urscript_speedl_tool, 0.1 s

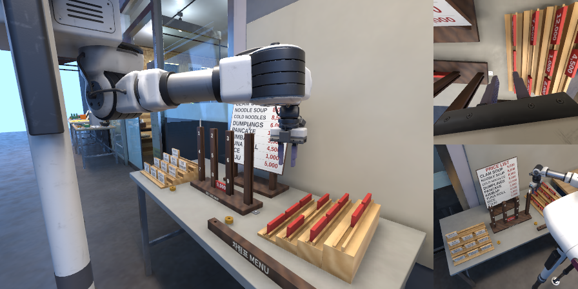R 244 195 691, 1 100 0, 80 0 -60, 31. Base. Camera 391, 0 18 98, 100 1 0

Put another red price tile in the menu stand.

speedl(in_tool([-0.037, 0.084, 0.241, 0.00, 0.01, 0.43]), a=5)
rq_move(184)
set_base([0.000, 0.000, 0.00])
